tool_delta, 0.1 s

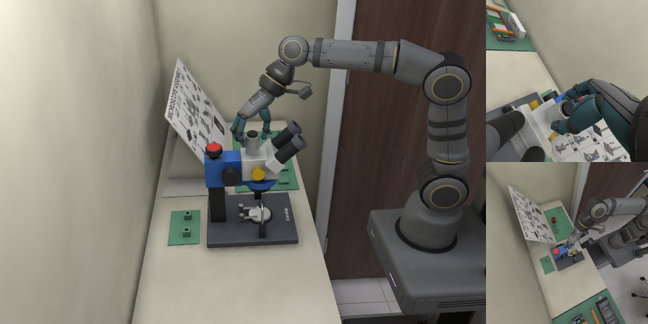R 14 514 846, 1 100 1, -93 1 -36, 41, tips 12 12 104, 20 66 105, 6 66 105. Base. Camera 1597, -1 57 82, 100 2 0

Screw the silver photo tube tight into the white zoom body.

R500501500498500436499t500500500i500500500m500500500 B500500500
